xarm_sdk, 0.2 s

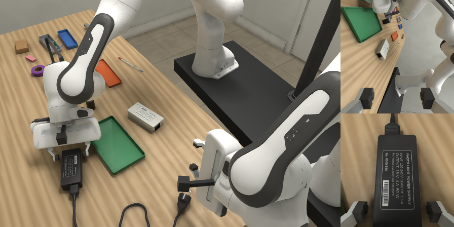R 762 -96 33, 19 63 -76, 96 -29 0, 76. L 492 192 189, 13 -97 -21, -25 -23 94, 60. Camera 767 544 795, -34 -61 -72, -87 49 1
right.set_servo_cartesian([762.3, -96.4, 33.0, 179.7, -40.9, 73.3])
right.set_gripper_position(807)
left.set_servo_cartesian([492.3, 191.8, 189.4, 102.4, -15.6, 4.0])
left.set_gripper_position(642)

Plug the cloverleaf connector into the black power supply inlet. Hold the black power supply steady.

right.set_servo_cartesian([755.3, -119.7, 70.2, 176.6, -39.9, 73.3])
left.set_servo_cartesian([492.3, 191.9, 189.4, 102.4, -15.5, 4.0])
